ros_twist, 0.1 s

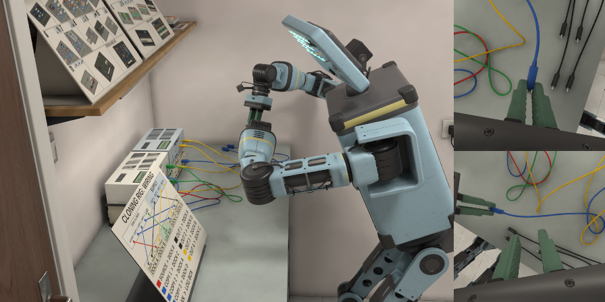R 441 -286 228, 22 34 -91, 64 -76 -13, 25. L 436 -147 118, 18 -47 -87, -98 -18 -11, 9. Base. Camera 279 1609 900, 13 -92 -37, -99 -12 -5

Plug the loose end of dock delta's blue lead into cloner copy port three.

right_twist: {linear: {x: 0.008, y: 0.248, z: 0.009}, angular: {x: 0.38, y: 0.06, z: -0.33}}
right_gripper: {position: 0.025}
left_twist: {linear: {x: 0.040, y: 0.122, z: 0.049}, angular: {x: -0.24, y: -0.47, z: -0.97}}
left_gripper: {position: 0.007}
cmd_vel: {linear: {x: 0.000, y: 0.000}, angular: {z: 0.00}}
